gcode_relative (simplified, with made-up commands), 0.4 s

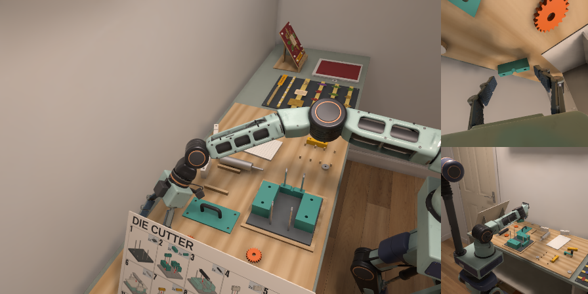R 793 299 880, 38 52 -76, -82 58 -1, 98. Base. Camera 338 681 1657, 35 -67 -65, -90 -43 -4

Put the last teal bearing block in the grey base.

G91 G1 X0.4 Y-0.4 Z-12.3
